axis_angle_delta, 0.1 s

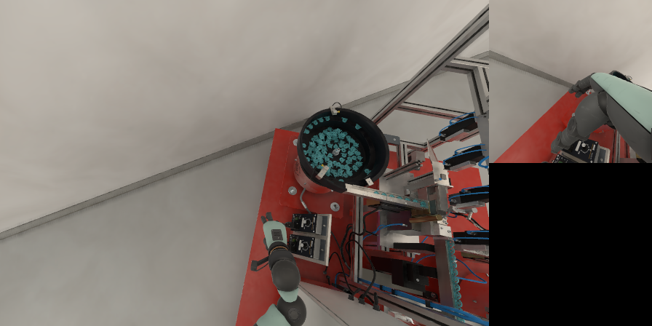R 277 -91 486, 2 2 -100, 100 -1 2, 96, tips 15 -9 124, 26 102 125, 5 103 125, -11 40 67, -27 37 60. Base. Head -4 69. Camera 256 -4 1293, 36 -3 -93, -7 -100 0

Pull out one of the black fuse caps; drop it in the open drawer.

position: 3.0 -0.8 -3.2; rotation: -0.24 -0.57 -0.78 2.5; gripper: 7.8; thumb: 0.0 1.1 0.1; index: -0.1 -1.0 0.0; middle: 0.0 -1.1 0.0; ring: 0.0 0.0 0.0; little: 0.0 0.0 0.0
base: 0.0 0.0 0.0
